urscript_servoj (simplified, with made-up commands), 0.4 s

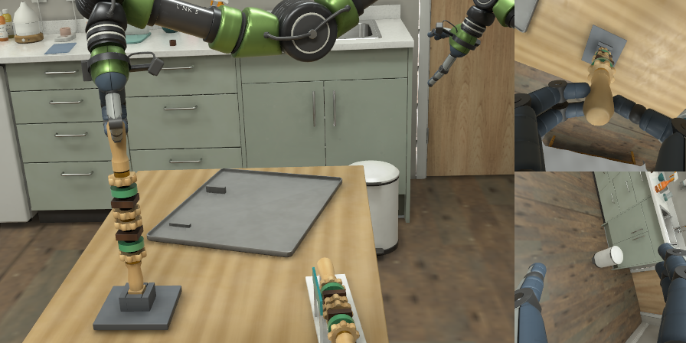R joints 6 -15 135 19 -97 29, 496 -230 240, 83 -12 -54, 38 -58 72, 126, tips 0 -75 146, 12 74 147, -12 74 147. L joints 64 55 57 -39 -104 -105, 317 852 323, 4 0 -100, -88 48 -3, 20, tips 0 19 128, 12 -18 130, -12 -18 130. Torso joints 753. Base. Camera -695 1393 675, 72 -59 -35, -65 -76 -6
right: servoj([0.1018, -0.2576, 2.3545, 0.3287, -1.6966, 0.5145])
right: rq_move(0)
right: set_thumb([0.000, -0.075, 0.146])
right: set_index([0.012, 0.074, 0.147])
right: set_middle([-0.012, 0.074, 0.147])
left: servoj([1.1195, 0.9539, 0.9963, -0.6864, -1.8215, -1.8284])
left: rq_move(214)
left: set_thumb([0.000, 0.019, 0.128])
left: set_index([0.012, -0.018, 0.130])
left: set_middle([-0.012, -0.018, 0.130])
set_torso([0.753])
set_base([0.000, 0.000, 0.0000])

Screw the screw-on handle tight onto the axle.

left: servoj([1.1320, 0.8671, 1.1675, -0.5752, -1.6478, -2.1983])
left: rq_move(244)
left: set_thumb([0.000, -0.001, 0.115])
left: set_index([0.012, -0.001, 0.121])
left: set_middle([-0.012, -0.001, 0.121])
set_base([0.000, 0.000, -0.0004])
